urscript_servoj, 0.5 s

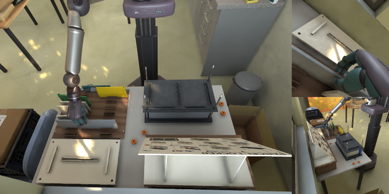R joints 55 96 42 51 -32 15 -37, 638 -326 106, 0 0 -100, 100 0 0, 13, tips 15 33 125, 24 61 126, 6 60 126, -10 40 66, -21 39 59. Torso joints 928. Base. Camera 1056 71 917, -57 -6 -82, -3 100 -6
servoj([0.9591, 1.6826, 0.7379, 0.8905, -0.5608, 0.2667, -0.6481])
rq_move(221)
set_thumb([0.015, 0.033, 0.125])
set_index([0.024, 0.061, 0.126])
set_middle([0.006, 0.060, 0.126])
set_ring([-0.010, 0.040, 0.066])
set_little([-0.021, 0.039, 0.059])
set_torso([0.928])
set_base([0.000, 0.000, 0.0000])

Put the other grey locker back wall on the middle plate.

servoj([0.9603, 1.6902, 0.7418, 0.8834, -0.5613, 0.2678, -0.6551])
rq_move(249)
set_thumb([0.015, 0.040, 0.125])
set_index([0.024, 0.056, 0.126])
set_middle([0.006, 0.055, 0.126])
set_ring([-0.010, 0.040, 0.067])
set_base([0.000, 0.000, 0.0001])
